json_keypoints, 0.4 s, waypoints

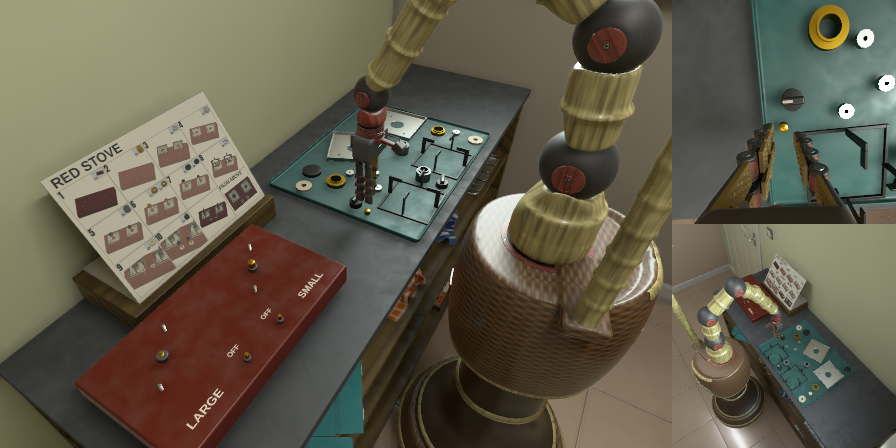R 452 -144 82, 0 0 -100, -26 -97 0, 25. Base. Camera 234 768 816, 24 -70 -67, -95 -31 -2
{"arm": {"points": [451.9, -143.8, 202.0, 457.5, -122.0, 82.0, 445.9, -165.6, 82.0]}, "base": [0.0, 0.0, 0.000]}

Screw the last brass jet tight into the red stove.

{"arm": {"points": [452.3, -142.5, 147.1, 457.8, -120.8, 27.1, 446.3, -164.3, 27.2]}, "base": [0.2, 0.1, 0.000]}
